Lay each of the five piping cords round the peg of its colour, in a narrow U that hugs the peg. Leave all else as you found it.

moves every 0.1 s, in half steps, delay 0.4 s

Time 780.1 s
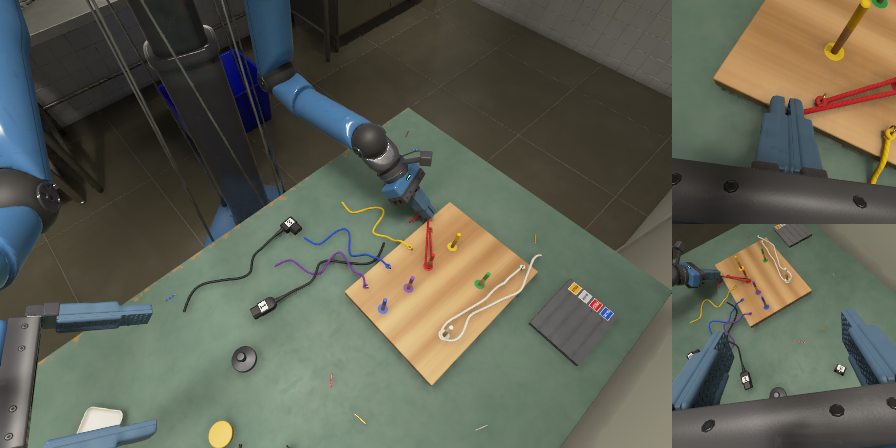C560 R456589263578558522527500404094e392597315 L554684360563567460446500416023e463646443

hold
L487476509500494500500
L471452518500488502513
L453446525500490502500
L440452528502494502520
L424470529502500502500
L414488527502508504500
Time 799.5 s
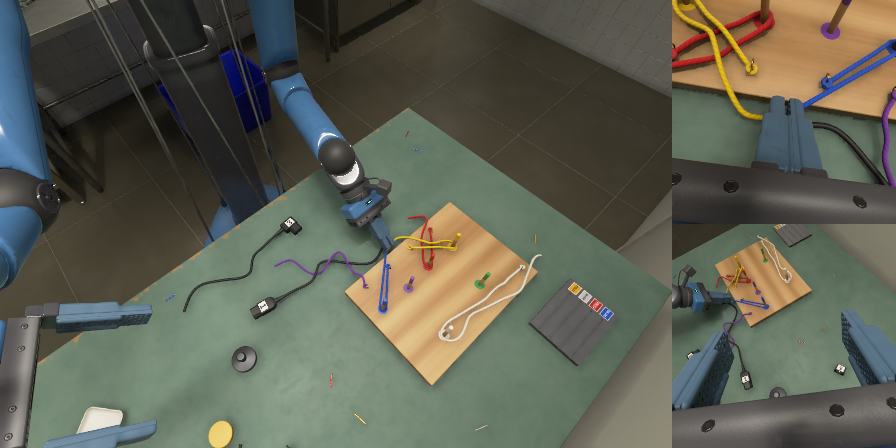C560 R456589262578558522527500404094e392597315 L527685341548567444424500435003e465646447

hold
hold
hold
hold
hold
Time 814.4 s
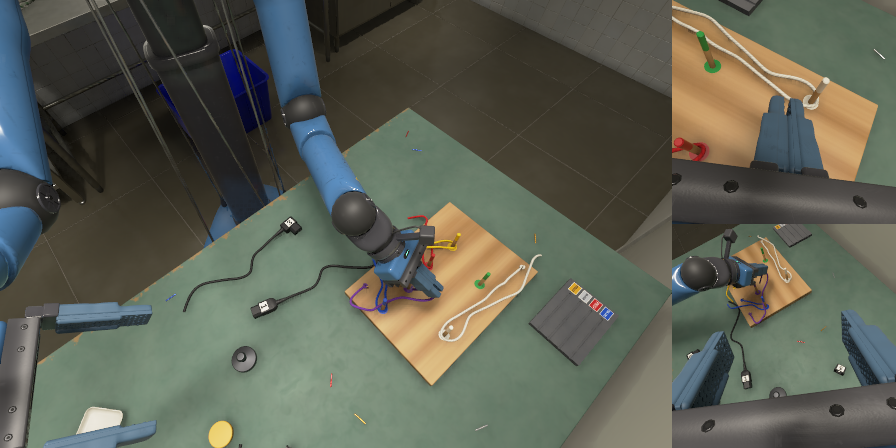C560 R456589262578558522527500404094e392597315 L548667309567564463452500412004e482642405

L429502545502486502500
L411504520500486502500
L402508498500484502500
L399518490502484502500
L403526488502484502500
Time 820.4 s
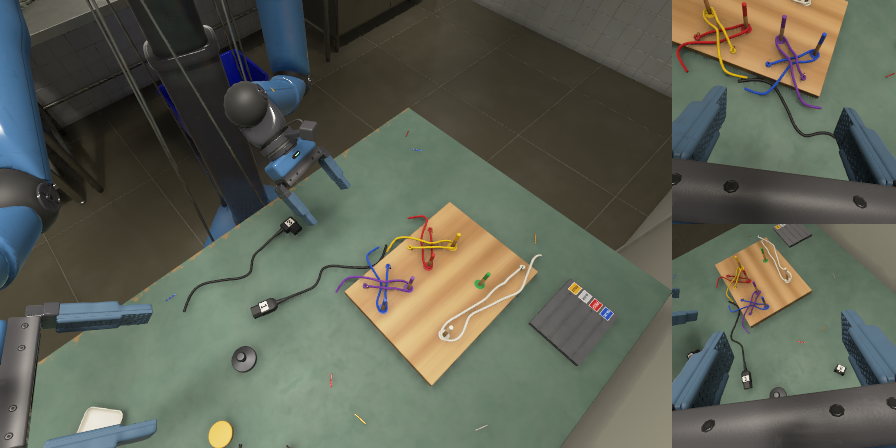C560 R456589263578558522527500404094e392597315 L496646344558568455439500421094e472647439

done
